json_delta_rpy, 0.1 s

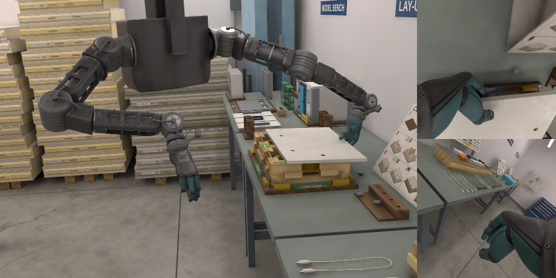R 485 -168 124, 0 0 -100, 99 -16 0, 20, tips 15 29 124, 23 65 126, 6 64 125, -10 40 66. L 358 595 105, 15 -97 -17, 8 -16 98, 20, tips 14 -28 124, 21 -63 125, 5 -62 125, -12 -63 122. Base. Camera 1534 -658 657, -84 45 -30, 49 87 -6

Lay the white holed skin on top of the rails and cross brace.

{"left": {"position": {"x": 3.8, "y": 10.4, "z": 0.0}, "rotation": {"roll": 0.4, "pitch": 0.1, "yaw": 3.3}, "grip": 0.32, "thumb": {"thumb_x": -0.1, "thumb_y": -1.6, "thumb_z": 0.1}}}
